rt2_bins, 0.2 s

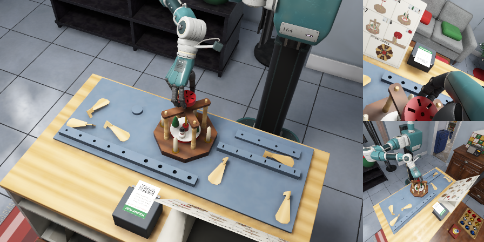R 493 -251 1025, 2 18 -98, 99 -14 -1, 52, tips 15 11 124, 24 78 126, 6 79 125, -10 43 56, -22 42 51. Base. Camera 1282 65 1948, -58 -25 -78, -40 92 1

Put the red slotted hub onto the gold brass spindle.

0 128 128 124 128 128 128 155 128 128 128 128 128 128 128 128 128 128 128 128 128 128 128 128 128 128
